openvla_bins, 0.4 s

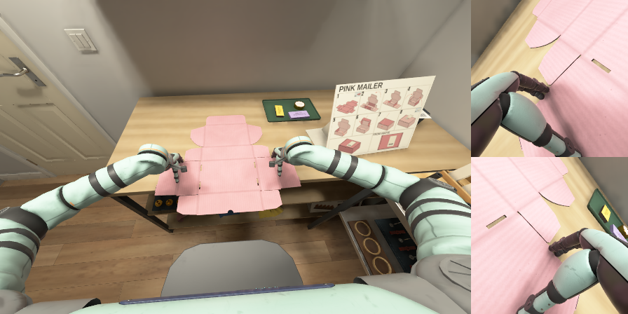R 172 31 659, 1 67 74, -8 -74 67, 81, tips 13 -10 103, 18 87 105, 3 89 106. L -230 54 639, 1 67 74, 8 74 -67, 81, tips 13 11 103, 18 -90 104, 4 -88 105. Base. Head -4 49. Camera 565, 0 -59 -80

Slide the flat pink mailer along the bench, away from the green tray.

127 128 126 128 128 128 255 128 128 128 129 130 127 128 128 128 127 126 127 128 128 128 255 128 128 128 128 128 128 128 127 128 128 128 128 128 128
